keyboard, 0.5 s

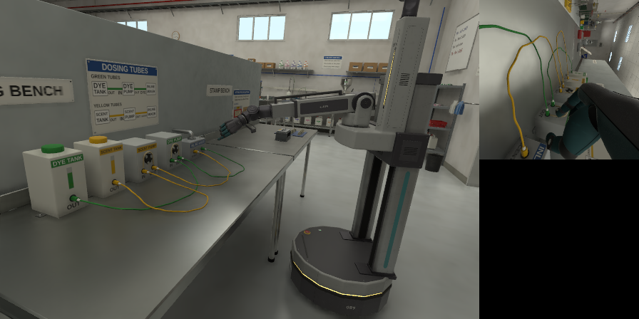R -86 292 1439, -75 63 19, -25 0 -97, 15, tips 15 23 122, 15 72 123, 6 36 87, -9 31 78, -18 33 70. Base. Camera 443, 2 27 96, 100 -6 0

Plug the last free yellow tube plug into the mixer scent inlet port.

> d35 r23 s15
